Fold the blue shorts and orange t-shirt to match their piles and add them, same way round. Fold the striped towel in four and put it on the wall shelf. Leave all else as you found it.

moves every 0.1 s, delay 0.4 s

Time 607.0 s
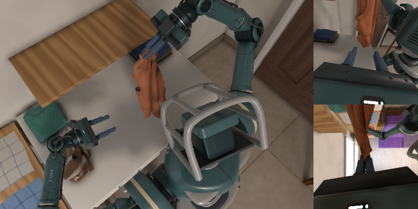C564 R492637356428546448565521427004e588658400 L458714333584520550550503413049e420701231

hold
hold
hold
hold
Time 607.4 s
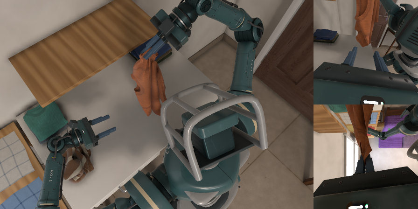C564 R492637356428546448565521427004e588658400 L458714333584520550550503413049e420701231

hold
hold
hold
hold
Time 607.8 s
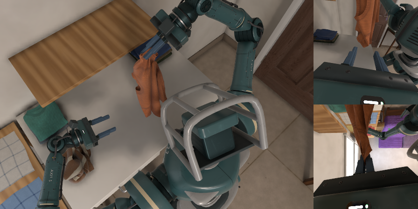C564 R492637356428546448565521427004e588658400 L458714333584520550550503413049e420701231

hold
hold
hold
hold
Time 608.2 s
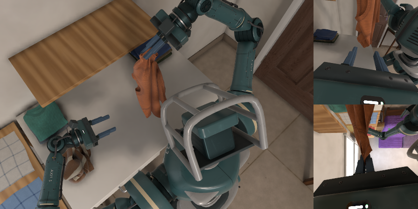C564 R492637356428546448565521427004e588658400 L458714333584520550550503413049e420701231

hold
hold
L503501504500502500500
L507502508500505499497
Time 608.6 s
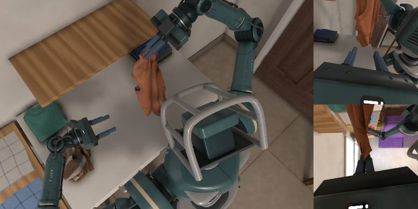C564 R492637356428546448565521427004e588658400 L458714333584520550550503413049e420701231

L510502512500508498500
L512502515500510497500
L514502517500511497500
L514503518500511497497
L514503517500511497500
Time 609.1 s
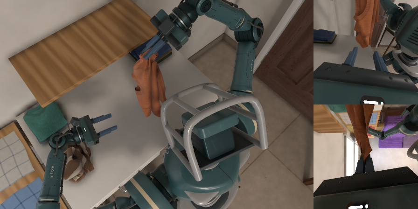C564 R492637356428546448565521427004e588658400 L461715336588519544544503410046e419702237

L514503516500511497500
L513502517500511497500
L513502516500510498497e502502536
L511502513500508498500
